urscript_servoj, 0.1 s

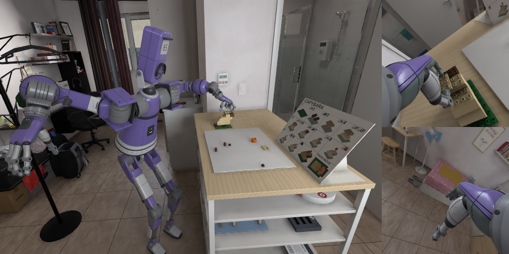R joints 87 142 -52 121 -88 68 -132, 208 -574 265, 0 0 -100, 54 -84 0, 96, tips 15 -12 123, 21 106 124, 4 106 125, -13 107 122. L joints 116 125 -90 125 63 -64 49, 283 552 105, 1 0 -100, -74 -67 -1, 26, tips 15 -19 106, 17 -76 108, 6 -45 62, -10 -43 56. Torso joints 434. Base. Camera 894 -683 553, -57 73 -38, 80 60 -6
servoj([1.5242, 2.4852, -0.9123, 2.1044, -1.5382, 1.1872, -2.3011]) # right
rq_move(0) # right
set_thumb([0.015, -0.012, 0.123]) # right
set_index([0.021, 0.106, 0.124]) # right
set_middle([0.004, 0.106, 0.125]) # right
set_ring([-0.013, 0.107, 0.122]) # right
servoj([2.0308, 2.1852, -1.5764, 2.1880, 1.0943, -1.1143, 0.8526]) # left
rq_move(185) # left
set_thumb([0.015, -0.019, 0.106]) # left
set_index([0.017, -0.076, 0.108]) # left
set_middle([0.006, -0.045, 0.062]) # left
set_ring([-0.010, -0.043, 0.056]) # left
set_torso([0.434])
set_base([0.000, 0.000, 0.0000])

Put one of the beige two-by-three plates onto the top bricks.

servoj([1.5216, 2.4848, -0.9071, 2.1069, -1.5374, 1.1894, -2.2970]) # right
servoj([2.0269, 2.1808, -1.6049, 2.1820, 1.0795, -1.0954, 0.8613]) # left
rq_move(225) # left
set_thumb([0.017, -0.030, 0.103]) # left
set_index([0.018, -0.063, 0.104]) # left
set_base([0.000, 0.000, -0.0001])
